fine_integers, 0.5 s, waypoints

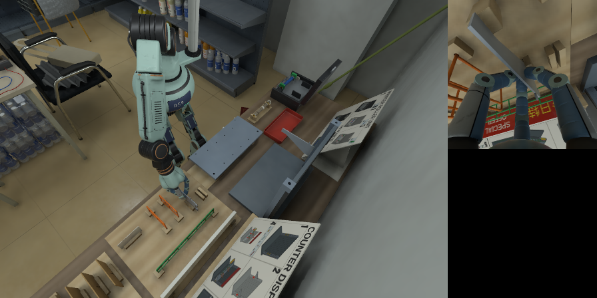R 520 -304 56, 36 8 -93, 69 65 33, 3, tips 0 -10 146, 10 6 147, -7 3 147. Base. Camera 872 -450 898, -40 41 -82, 65 75 5
51980,-30386,5553,11568,25701,3298,288,0,-955,14597,996,573,14748,-674,275,14681,0,0,0

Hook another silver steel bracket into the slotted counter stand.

51994,-30371,6861,11697,25567,3321,3244,0,1739,12839,-2406,-1389,11787,2399,-1372,11790,3,18,0
